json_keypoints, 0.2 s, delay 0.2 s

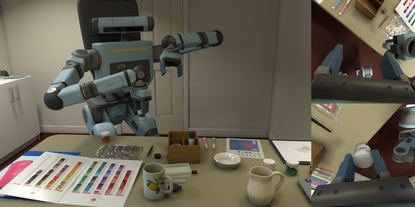R 544 -201 148, 0 0 -100, -100 -7 0, 39. L 553 -17 306, 47 -29 -83, -28 -94 16, 80. Camera 1594 -880 505, -78 57 -25, 59 80 -3
{"right": {"points": [544.4, -201.2, 268.3, 574.0, -199.4, 148.4, 515.0, -203.4, 148.3]}, "left": {"points": [495.6, 17.5, 406.2, 538.4, -64.1, 314.5, 566.8, 30.4, 298.2]}}

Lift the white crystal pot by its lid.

{"right": {"points": [542.9, -131.0, 317.4, 567.1, -126.7, 197.4, 518.7, -134.4, 197.4]}, "left": {"points": [412.6, 76.4, 306.8, 468.2, -28.3, 256.9, 520.1, 46.9, 242.7]}}
